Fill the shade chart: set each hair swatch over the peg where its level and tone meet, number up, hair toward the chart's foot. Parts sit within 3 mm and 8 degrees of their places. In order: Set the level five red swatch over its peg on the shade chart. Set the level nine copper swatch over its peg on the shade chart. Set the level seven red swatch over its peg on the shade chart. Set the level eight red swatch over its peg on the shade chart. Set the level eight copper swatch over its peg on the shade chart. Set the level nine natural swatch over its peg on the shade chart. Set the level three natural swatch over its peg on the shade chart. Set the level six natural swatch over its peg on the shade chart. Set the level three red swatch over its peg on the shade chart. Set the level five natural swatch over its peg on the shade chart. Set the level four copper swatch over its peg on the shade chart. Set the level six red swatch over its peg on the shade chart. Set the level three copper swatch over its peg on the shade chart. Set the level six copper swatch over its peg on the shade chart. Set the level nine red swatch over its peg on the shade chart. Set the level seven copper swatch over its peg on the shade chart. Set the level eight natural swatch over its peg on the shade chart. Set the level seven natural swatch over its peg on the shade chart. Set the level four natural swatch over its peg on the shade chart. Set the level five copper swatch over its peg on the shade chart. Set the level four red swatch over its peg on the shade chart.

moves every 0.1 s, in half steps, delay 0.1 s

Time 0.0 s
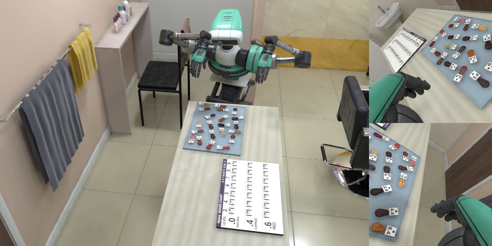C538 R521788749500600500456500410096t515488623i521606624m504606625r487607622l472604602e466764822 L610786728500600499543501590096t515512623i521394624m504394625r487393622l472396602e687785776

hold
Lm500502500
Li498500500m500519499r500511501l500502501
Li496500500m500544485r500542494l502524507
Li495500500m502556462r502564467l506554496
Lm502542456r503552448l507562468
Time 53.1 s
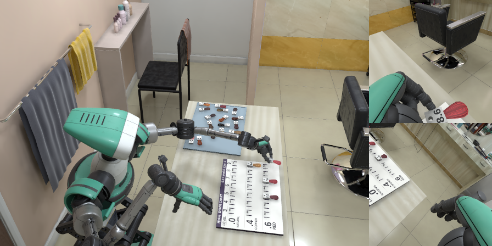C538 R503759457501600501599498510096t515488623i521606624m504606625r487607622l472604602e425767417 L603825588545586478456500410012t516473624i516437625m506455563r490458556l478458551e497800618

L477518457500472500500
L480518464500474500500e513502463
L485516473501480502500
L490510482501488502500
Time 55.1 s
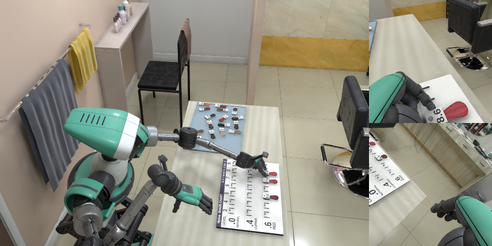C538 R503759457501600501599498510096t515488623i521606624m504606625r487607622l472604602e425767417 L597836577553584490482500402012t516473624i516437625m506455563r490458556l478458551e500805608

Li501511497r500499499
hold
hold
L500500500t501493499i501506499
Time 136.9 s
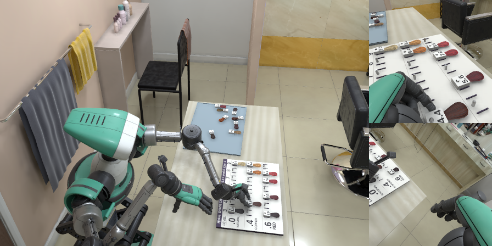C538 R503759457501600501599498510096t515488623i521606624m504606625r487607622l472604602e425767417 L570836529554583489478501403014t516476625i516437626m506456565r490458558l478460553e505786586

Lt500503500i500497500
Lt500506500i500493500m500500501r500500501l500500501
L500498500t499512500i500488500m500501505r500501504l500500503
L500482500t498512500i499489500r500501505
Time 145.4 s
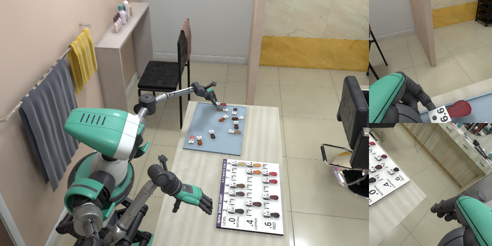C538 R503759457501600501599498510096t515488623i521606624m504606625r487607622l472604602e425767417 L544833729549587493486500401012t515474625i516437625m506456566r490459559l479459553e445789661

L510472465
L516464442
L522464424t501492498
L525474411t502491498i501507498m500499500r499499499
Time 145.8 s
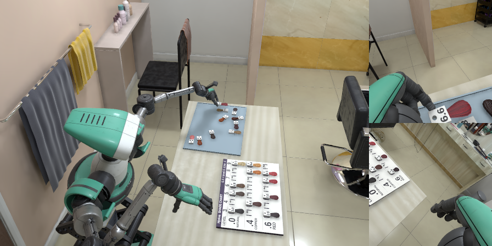C538 R503759457501600501599498510096t515488623i521606624m504606625r487607622l472604602e425767417 L546828721549587493486500401012t515474625i516437625m506456566r490459559l479459553e442789662

L528488403t502490498i501509498m500499499l500499499e494506502
L528498400t501489497i501511497m500499498r500499498
L530500399t501488497i501512497r500499498l500499498
L529500397t501487496i502513496m500500498
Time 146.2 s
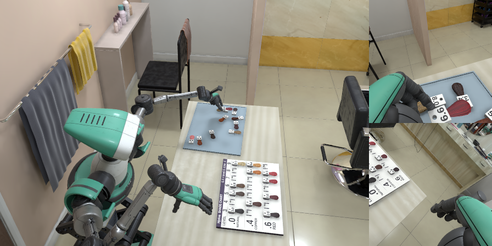C538 R503759457501600501599499510096t515488623i521606624m504606625r487607622l472604602e425767417 L552824701550587494487500401012t516473624i515436625m506455565r490458558l478458552e440790662

L529500397t501487497
L529500397
L528500400t501489498i502511497
L528500400500502500500t500491498i501510498
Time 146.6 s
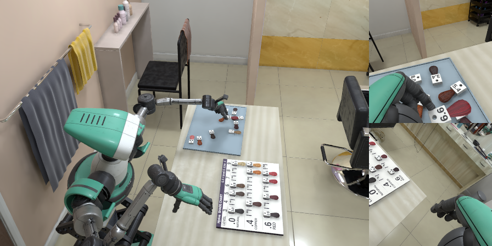C538 R503759457501600501599498510096t515488623i521606624m504606625r487607622l472604602e425767417 L558824679550587494486500401012t516473624i515437625m506455563r490457556l478458551e445788661

L530500399t500494499i500506499
L530500399m500500502r500500501l500501501
L527500399i501507498
L527500399r500501502l501501502
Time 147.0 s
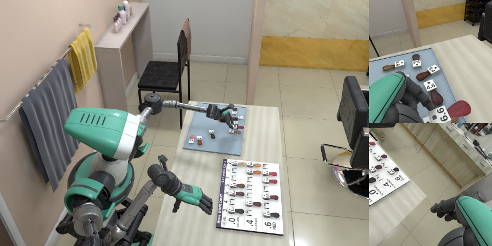C538 R503759457501600501599498510096t515488623i521606624m504606625r487607622l472604602e425767417 L564824656550586493486501401012t515473625i515436626m506456563r490457556l478458551e454787659

L528500400
L528500400498502501500e565484472
L528500400
L530496402
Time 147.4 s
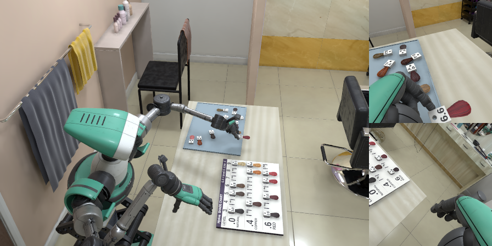C538 R503759457501600501599498510096t515488623i521606624m504606625r487607622l472604602e425767417 L569825634549587493485500401013t515473625i515436626m506456564r490458559l479459553e467785653

L528502400t501493498m500500501
L528500400t501494498i501506498
L528498400
L527498399m500500501e561488436
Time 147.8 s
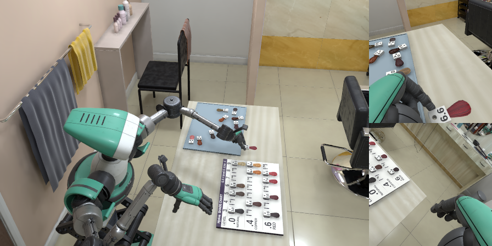C538 R503759457501600501599498510096t515488623i521606624m504606625r487607622l472604602e425767417 L576825612549587492485500401012t515473624i515436626m507456565r490458559l479459553e481782643

L527500399500502500500t501493498i501508498e557486431
L528498400t501494499i501506499e553490427
L528500400t500493499i501508499m500500499
L528500400i501507498
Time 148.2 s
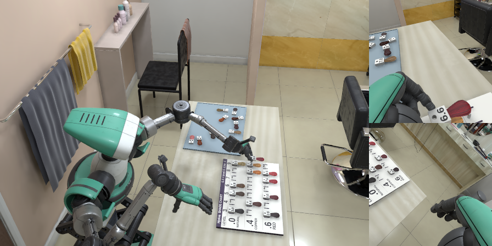C538 R503759457501600501599498510096t515488623i521606624m504606625r487607622l472604602e425767417 L581825590549587492484500401012t516473624i515436625m507456566r490458559l479459553e494780628

L527500402t500492499i501509498r500499499
L527502404t501491498i501510497r500499498l500499499
L525508411t501489497i501510497m500499499e524502414
L521514422t501488497i502512496l500499498e517504421
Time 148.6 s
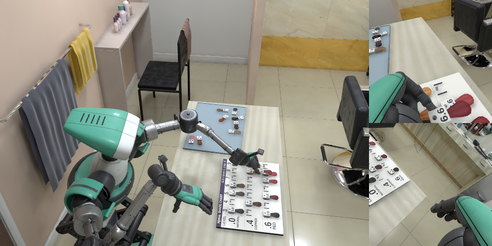C538 R503759457501600501599498510096t515488623i521606624m504606625r487607622l472604602e425767417 L587825568549587492484500401012t515473624i515437626m507456565r490458558l479459553e502781609

L517518436t501487497i502513496m500499498e512510430
L513518453r500499499e506510448
L508514469t501489497i502511497
L504508483t501493498i501507498
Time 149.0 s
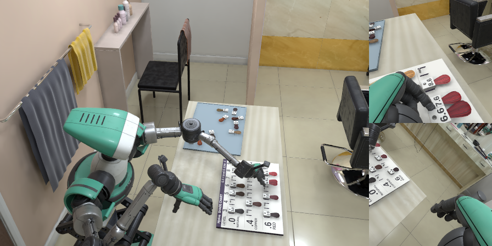C538 R503759456501600501599498510096t515488623i521606624m504606625r487607622l472604602e425767417 L591829554549587492484500401012t515473624i515437625m507455563r490457557l478458551e504783593

L502502493t501494499i501506499m500501501r500501501l500501501
Lm500501502
L500500500m500501503r500501502l500501502
hold
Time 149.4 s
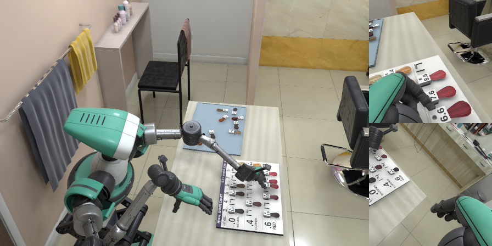C538 R503759457501600501599498510096t515488623i521606624m504606625r487607622l472604602e425767417 L592830551549587492484500401013t515473624i515436626m507455563r490458557l478459552e505783590

hold
L497504503501504492500
L495508504501506486500
L494512502
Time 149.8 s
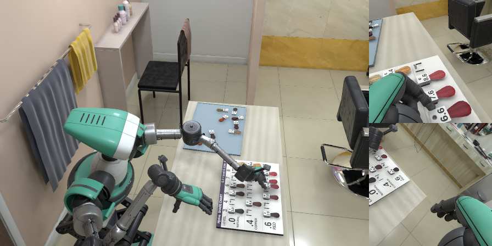C538 R503759456501600501599498510096t515488623i521606624m504606625r487607622l472604602e425767417 L592830551551585492483500401012t515473624i515436626m507456565r490458558l478459553e505784592

L497514500
L500516497
L500518497
L499512498
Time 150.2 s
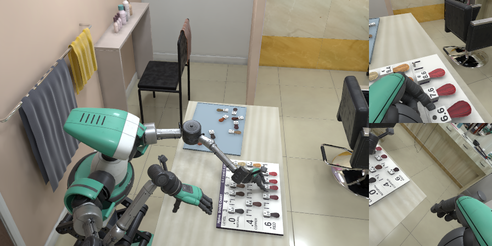C538 R503759457501600501599498510096t515488623i521606624m504606625r487607622l472604602e425767417 L591834552554584491482501402012t515473624i515436626m507456565r490458558l478459553e505785593

L498506501
L500504503i501508498
L501502504t499492498i501509497
L501502504t499491498i501510497m500500499r499500499l501500499
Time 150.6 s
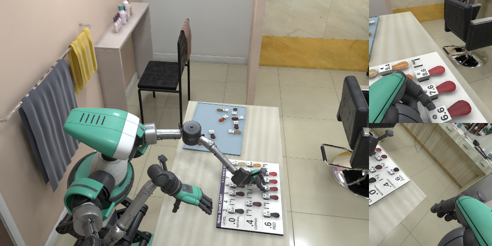C538 R503759457502600501599498510096t515488623i521606624m504606625r487607622l472604602e425767417 L591835552554583491482501402012t517473624i515436626m507456565r490458558l478459553e505786593

L501500504502500499500t499494498i501506498
L500500503t500493498i501506498
Lt500491498i501507498
Lt500492499i501506499
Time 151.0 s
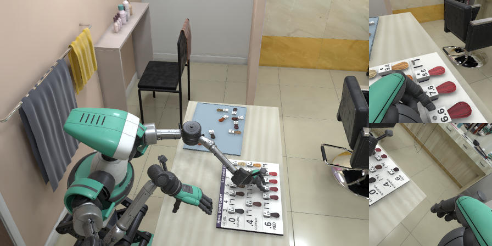C538 R503759456501600501599498510096t515488623i521606624m504606625r487607622l472604602e425767417 L591835552555583491481502402013t516474624i515437625m507456565r490458558l479459552e505786594

L500500500t500497500i500502500
Lt500501500i500499500
L499502498t500502500i500499500
Lt500502500i500498500
Lt500503500i500497500
Lt499507500i500493500m500500502r500500501l500500501
Lt499513500i500488500r500500502l500500503
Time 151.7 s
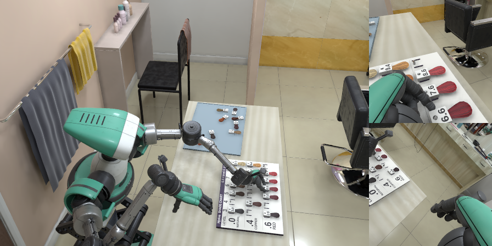C538 R503759457501600501599498510096t515488623i521606624m504606625r487607622l472604602e425767417 L591836552555583491482502402015t517475624i515435626m507456565r490458557l479459552e505786594

L502498499t498514500m500500506r501503504l500501503
L502482499t497513500m499500506r500502506l501503504
L500464503t497509499m499500506r500501505l501502503
L497462521501506504500t499502500m500500504l501501503
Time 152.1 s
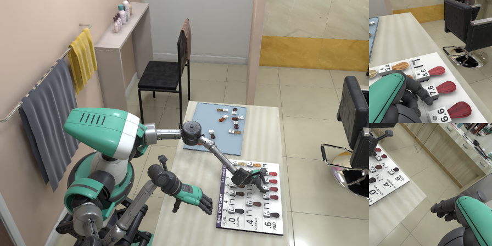C538 R503759457501600501599498510096t515488623i521606624m504606625r487607622l472604602e425767417 L591834552555583491482502402033t515488624i515424626m507456570r490460562l478461555e505786594

L494468542502512509500t500495500r500500502e493476550
L493470566502520512500t501493501r500500502e486470574
L491470583503526516500t501494500l500500501e478476589
L489478596505528519500
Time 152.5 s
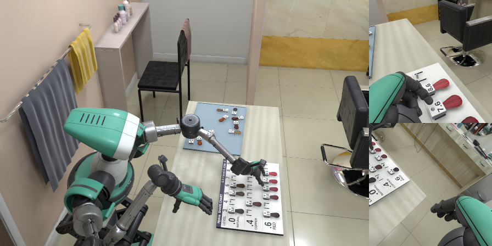C538 R503759456501600501599498510096t515488623i521606624m504606625r487607622l472604602e425767417 L590827560549586488473502404033t514487624i515423626m507456574r490460565l479462558e503781604

L487490600507530520500l500499501
L490496600508530519500
L490498600508530519500
L487498600510530518500e458494564
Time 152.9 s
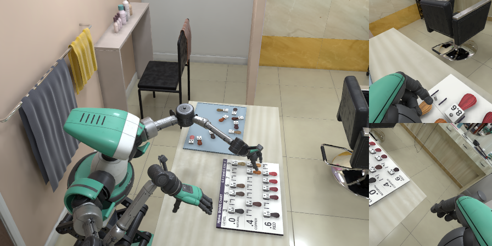C538 R503759457501600501599498510096t515488623i521606624m504606625r487607622l472604602e425767417 L588824581533593484452502412029t515484624i515423626m507456574r490460566l479461559e496779624

L487498600511532517500
L489496598513532515500
L487500600513530515500
L489498598514530514500
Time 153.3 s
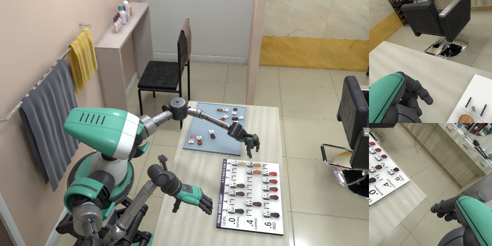C538 R503759457501600501599498510096t515488623i521606624m504606625r487607622l472604602e425767417 L585824603517598486433501426029t515484624i515423626m507456574r490460566l479461559e487779637

L489498598514530514500
L487498600516530513500
L486498598517532511500
L487498597517532511500
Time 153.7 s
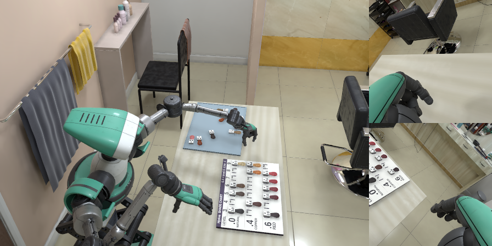C538 R503759457501600501599498510096t515488623i521606624m504606625r487607622l472604602e425767417 L582824625505600495418501443029t515484624i515423626m507456574r490460566l479461559e479781644

L487498597519530510500
L486500598521530509500
L485500597519532507500
L485500597518532506500
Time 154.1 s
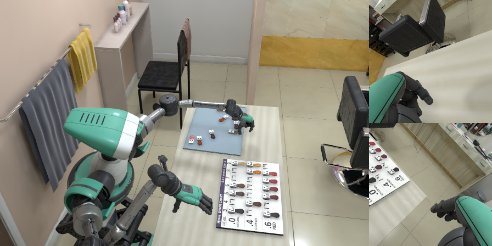C538 R503759457501600501599498510096t515488623i521606624m504606625r487607622l472604602e425767417 L580824647497600509407500464029t515484624i515423626m507456574r490460566l479461559e474782649

L485500597519530505500
L485500597521530503500
L485498597523532502500
L483500598523532502500
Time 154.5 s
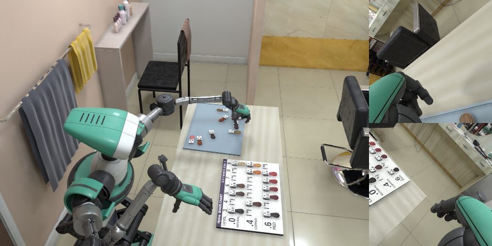C538 R503759457501600501599498510096t515488623i521606624m504606625r487607622l472604602e425767417 L577824669497597524401500487029t515484624i515423626m507456574r490460566l479461559e470783652

L483502595521530500500
L484506592520528499500
L484512589519528497500
L486520577516524497500
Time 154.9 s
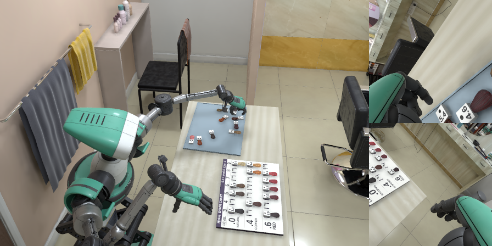C538 R503759457502600501599498510096t515488623i521606624m504606625r487607622l472604602e425767417 L574825690504592539400500509029t515484624i515423626m507456574r490460566l479461559e468784653

L489526562514520498500
L493524545512514498500
L495518531507510496500
L496510517504506499500
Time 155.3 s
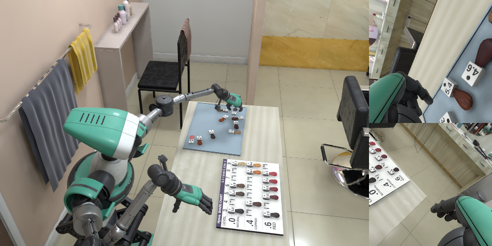C538 R503759457501600501599498510096t515488623i521606624m504606625r487607622l472604602e425767417 L572830705511588547403500524029t515484624i515423626m507456574r490460566l479461559e469786652

L496504508
L501500502500502500500
hold
L500500500
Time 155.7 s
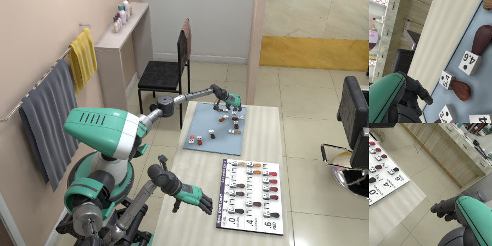C538 R503759457501600501599498510096t515488623i521606624m504606625r487607622l472604602e425767417 L571831707513587548404500527029t515484624i515423626m507456574r490460566l479461559e470786652

hold
L500502500t500498500i500503499
L498514501500498500500t500496500i500506499
L497528503500496500500t500496500i500505500
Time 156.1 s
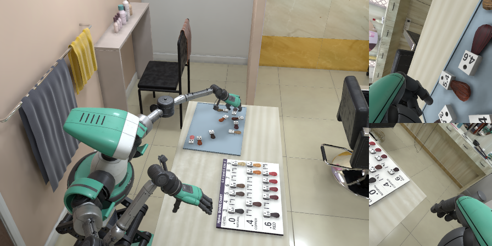C538 R503759457501600501599498510096t515488623i521606624m504606625r487607622l472604602e425767417 L572832707514587548404500527028t515483624i515425625m507456574r490460566l479461559e470786651

L498528501500496500500t500496500i500504500
L500518500t500496500i500503500
L500508500i500504500
Lt500496500
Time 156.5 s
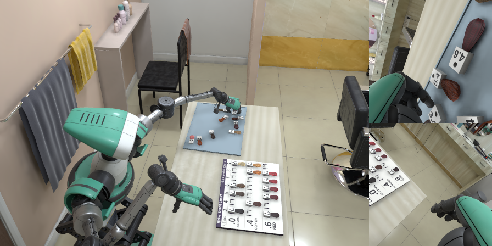C538 R503759457501600501599498510096t515488623i521606624m504606625r487607622l472604602e425767417 L571837708512587548403500525020t515478624i516430625m507456574r490460566l479461559e470788651

L500500500t500496500i500504500
Li500504500
Lt500496500i500504500
Lt500496500i500504500
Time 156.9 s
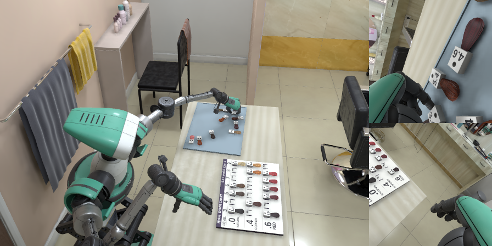C538 R503759457501600501599498510096t515488623i521606624m504606625r487607622l472604602e425767417 L571837708513587548403500525014t515474624i516434625m507456574r490460566l479461559e471788651

Li500505500
L498498501t500497499i500504499r500500499
L498482501t500492498i501509497m500500498r500500497l500500498
L500466500t501488497i502512496m500500497l501500497
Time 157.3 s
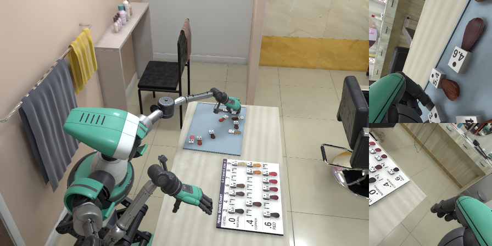C538 R503759457501600501599498510096t515488623i521606624m504606625r487607622l472604602e425767417 L571837708512587548403500525013t515473624i515436626m507456574r490460566l479461559e471788651

L499474498m500500497r500500497
L499490498t501486497i502512497m500500497r500500497l501499497
Lm500500497r500500497
Lm500500497r500500497l500500498
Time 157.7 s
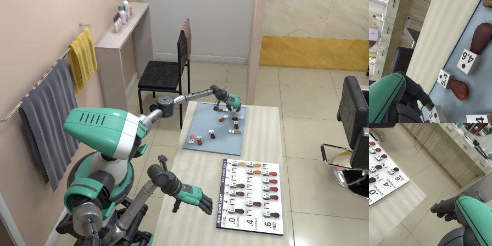C538 R503759457501600501599498510096t515488623i521606624m504606625r487607622l472604602e425767417 L571833707512587548403500525011t515472624i516436625m507456570r490460562l479460556e470787652

L500496497t500488497i501513496m500500497r500500497l500500498
L499486483500504500500
L499474464500508500500t501488497m500500497r500499497l500499498
L499464440500514500500
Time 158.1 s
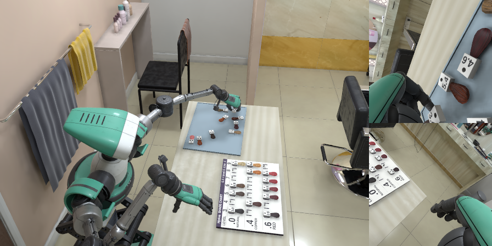C538 R503759457501600501599499510096t515488623i521606624m504606625r487607622l472604602e425767417 L571831705513587548404500527011t515472624i515436625m507456567r490460559l479460553e469786652

L497464422500518500500m500500497l500499498
L497474409500520500500
L497488400498522501500m500499498r500499499l500499499
L499498396498522501500
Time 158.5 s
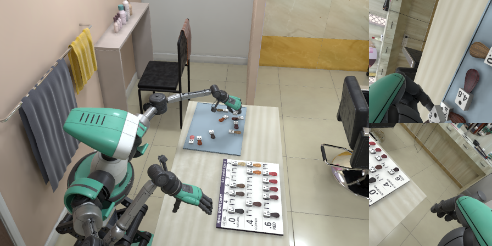C538 R503759457501600501599498510096t515488623i521606624m504606625r487607622l472604602e425767417 L571824687520586546408500540011t515472624i515436625m507456564r490459557l478459551e460785657

L498502395498522501500
L496500396498524501500r499498499
L496500396498524501500
L497502398498524501500
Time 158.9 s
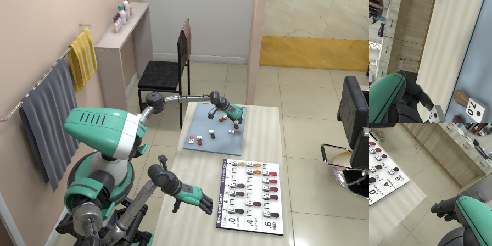C538 R503759457501600501599499510096t515488623i521606624m504606625r487607622l472604602e425767417 L570824665527586542416500555012t515472624i515436625m507455563r490458556l478458551e455785659

L499502396497524500500
L499500396497524500500
L499500396500522500500
L497500398500522500500
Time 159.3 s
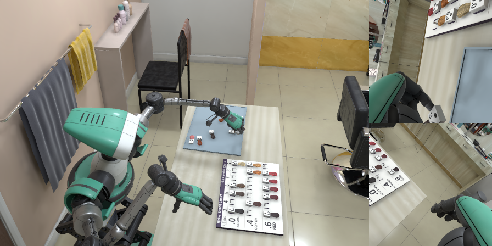C538 R503759457501600501599498510096t515488623i521606624m504606625r487607622l472604602e425767417 L570824642534586537427500569012t515472624i515436625m507455563r490457556l478458551e455785659

L497500398498524501500
L497500398498524501500
L497500398498522501500
L497500398500522500500
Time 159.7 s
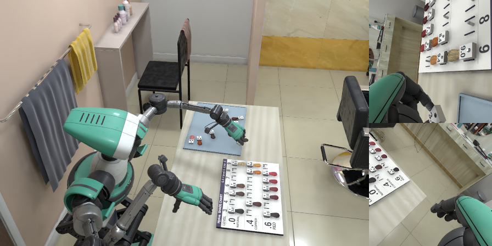C538 R503759457501600501599498510096t515488623i521606624m504606625r487607622l472604602e425767417 L569825619540587530440500580012t515472624i515436625m507455563r490457556l478458551e460785657

L499498399500524500500e535498486
L499498399499524498500e536496483
L499498399499522498500e540494479
L497502398498522501500
